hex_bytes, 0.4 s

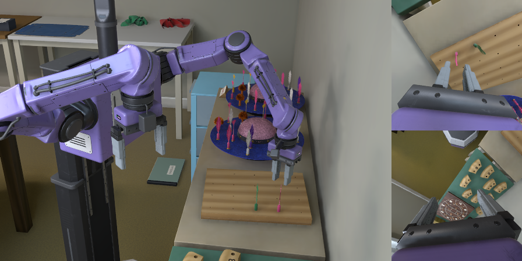R -121 526 912, 0 100 0, 79 0 61, 94. L 275 809 1258, 0 100 0, -76 0 65, 32. Base. Camera 965, 0 45 89, 100 0 0

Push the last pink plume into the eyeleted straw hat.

8008008008008008000007F97FA9E1800800800A8D800800800
